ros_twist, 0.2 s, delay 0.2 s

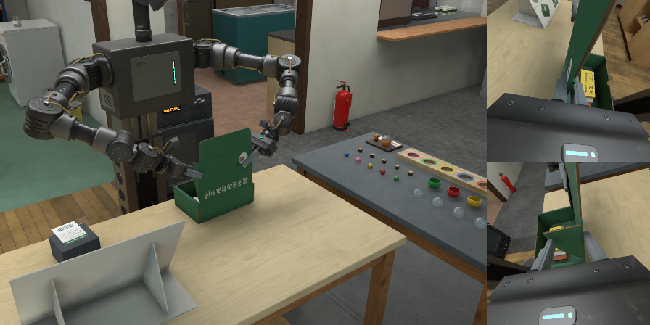R 525 -101 198, 2 86 -51, 100 -3 0, 55. L 554 99 186, -3 -87 -50, -100 4 0, 9. Base. Camera 1706 -846 916, -69 57 -44, 63 77 0

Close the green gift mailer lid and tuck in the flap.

right_twist: {linear: {x: 0.111, y: 0.009, z: 0.182}, angular: {x: -0.10, y: 0.01, z: 0.00}}
right_gripper: {position: 0.007}
left_twist: {linear: {x: 0.000, y: 0.000, z: 0.000}, angular: {x: 0.00, y: 0.00, z: 0.00}}
left_gripper: {position: 0.006}
cmd_vel: {linear: {x: 0.000, y: 0.000}, angular: {z: 0.00}}
